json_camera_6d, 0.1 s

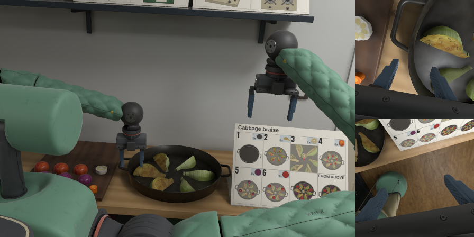R 282 -11 976, -5 93 36, 99 8 -6, 110. L -179 176 1244, -5 93 36, 100 1 10, 62. Camera 705, 5 -93 -36
{"right": {"position": [0.282, -0.011, 0.976], "rotation": [0.089, -0.352, 0.932, 0.995, 0.082, -0.065], "gripper": 0.110}, "left": {"position": [-0.179, 0.176, 1.244], "rotation": [-0.088, -0.364, 0.927, 0.995, 0.012, 0.099], "gripper": 0.062}}

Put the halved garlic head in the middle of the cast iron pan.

{"right": {"position": [0.282, -0.011, 0.976], "rotation": [0.089, -0.352, 0.932, 0.995, 0.082, -0.064], "gripper": 0.110}, "left": {"position": [-0.234, 0.169, 1.255], "rotation": [0.016, -0.360, 0.933, 0.999, 0.051, 0.002], "gripper": 0.062}}
